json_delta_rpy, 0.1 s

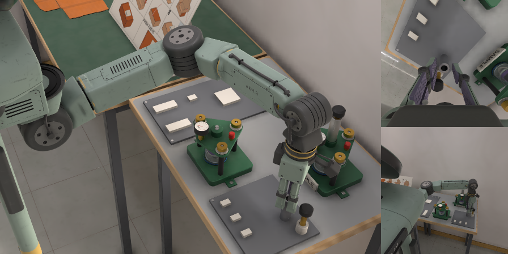R 636 -394 78, 0 0 -100, 83 56 0, 35. Base. Camera 64 -927 1005, 37 62 -69, 86 -50 1

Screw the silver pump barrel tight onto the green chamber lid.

{"arm": {"position": {"x": 0.1, "y": -0.2, "z": -4.4}}}
